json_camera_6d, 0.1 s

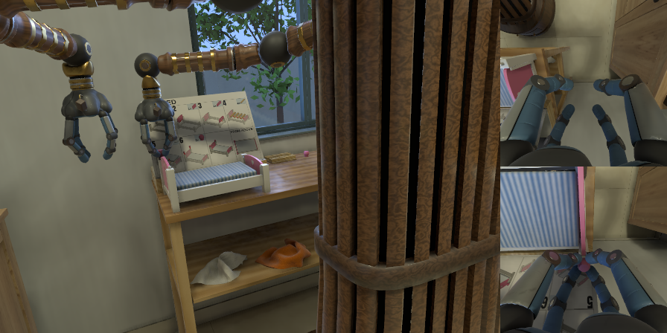R -308 -53 1165, 8 96 26, -90 -4 42, 18, tips 0 -18 178, 19 -1 178, -1 20 178, -18 0 177. L -442 -38 972, 8 96 26, -41 27 -87, 61, tips 0 40 178, 40 0 179, 0 -41 179, -40 0 178. Base. Camera 1144, -8 -96 -26
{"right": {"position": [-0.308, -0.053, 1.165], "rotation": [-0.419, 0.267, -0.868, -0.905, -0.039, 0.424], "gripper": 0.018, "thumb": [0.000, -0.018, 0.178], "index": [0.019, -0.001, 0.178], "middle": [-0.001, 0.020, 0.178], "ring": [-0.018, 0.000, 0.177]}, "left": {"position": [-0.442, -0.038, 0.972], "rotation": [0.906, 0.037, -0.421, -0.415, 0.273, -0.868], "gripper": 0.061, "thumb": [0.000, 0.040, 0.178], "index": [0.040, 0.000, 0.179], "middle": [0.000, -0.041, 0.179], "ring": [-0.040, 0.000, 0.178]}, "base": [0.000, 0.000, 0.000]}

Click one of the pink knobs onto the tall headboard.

{"right": {"position": [-0.308, -0.050, 1.165], "rotation": [-0.418, 0.268, -0.868, -0.905, -0.036, 0.425], "gripper": 0.003, "thumb": [0.000, 0.000, 0.167], "index": [-0.007, 0.000, 0.162], "middle": [0.000, -0.006, 0.162], "ring": [0.006, 0.000, 0.162]}, "left": {"position": [-0.443, -0.038, 0.973], "rotation": [0.906, 0.038, -0.421, -0.415, 0.272, -0.868], "gripper": 0.060, "thumb": [0.000, 0.040, 0.179], "index": [0.041, 0.001, 0.179], "middle": [0.000, -0.040, 0.179], "ring": [-0.040, 0.000, 0.178]}, "base": [0.000, 0.000, 0.000]}
